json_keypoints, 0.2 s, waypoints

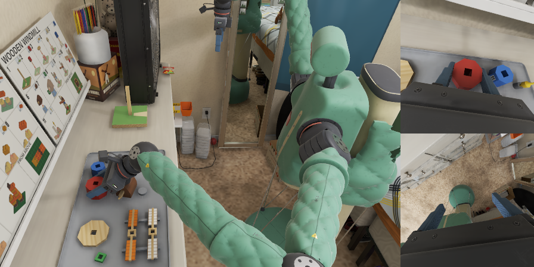R 493 -226 1238, 0 0 -100, 0 -100 0, 110. L 792 474 1012, 78 13 -62, 16 -99 0, 56. Base. Camera 404 1045 1714, 9 -79 -61, -99 -15 5
{"right": {"points": [493.4, -225.5, 1358.4, 493.1, -160.7, 1238.3, 493.1, -290.7, 1238.5]}, "left": {"points": [698.7, 458.6, 1086.4, 798.0, 436.3, 1012.3, 785.5, 511.6, 1012.3]}, "base": [0.0, 0.0, 0.000]}

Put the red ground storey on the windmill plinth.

{"right": {"points": [493.9, -224.9, 1357.9, 493.8, -160.0, 1237.8, 493.8, -290.0, 1237.9]}, "left": {"points": [698.6, 458.5, 1096.4, 797.3, 440.4, 1022.3, 786.2, 507.5, 1022.3]}, "base": [-0.4, -0.4, -0.001]}
